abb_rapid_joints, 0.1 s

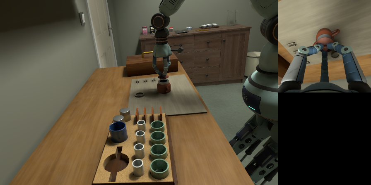R joints 19 22 110 4 39 -64, 422 -148 110, 1 0 -100, 74 67 1, 11, tips 0 -12 147, 14 8 146, -11 6 146. Torso joints 255. Base. Camera 520 782 437, 3 -91 -41, -99 1 -11
MoveAbsJ [18.7,22.1,109.6,4.5,39.4,-64.0], vmax, fine, tool0;
g_MoveTo 10.6;
Set_thumb [0.0,-11.7,146.5];
Set_index [13.6,7.7,146.3];
Set_middle [-10.9,6.2,146.5];
Set_torso [255.3];
Set_base [0.0,0.0,0.0];

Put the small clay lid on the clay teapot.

MoveAbsJ [18.9,22.6,109.6,4.6,38.9,-64.4], vmax, fine, tool0;
g_MoveTo 0.0;
Set_thumb [0.0,-5.7,143.6];
Set_index [6.5,3.5,142.5];
Set_middle [-3.7,2.2,142.5];
Set_base [-0.1,0.0,0.0];
